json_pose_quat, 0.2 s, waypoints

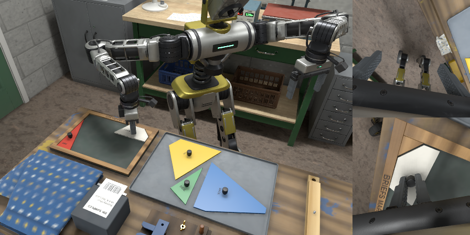R 200 -436 894, -1 0 -100, 98 -21 -1, 16. L 452 113 1091, 0 0 -100, 0 -100 0, 110. Base. Camera 1020 -606 1627, -71 31 -63, 39 92 1
{"right": {"position": [0.200, -0.436, 0.894], "rotation": [0.002, -0.778, -0.628, 0.003], "gripper": 0.016}, "left": {"position": [0.452, 0.113, 1.091], "rotation": [0.000, 1.000, 0.001, 0.000], "gripper": 0.110}, "base": [0.000, 0.000, 0.000]}

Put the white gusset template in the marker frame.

{"right": {"position": [0.200, -0.433, 0.891], "rotation": [-0.002, -0.778, -0.628, 0.003], "gripper": 0.008}}
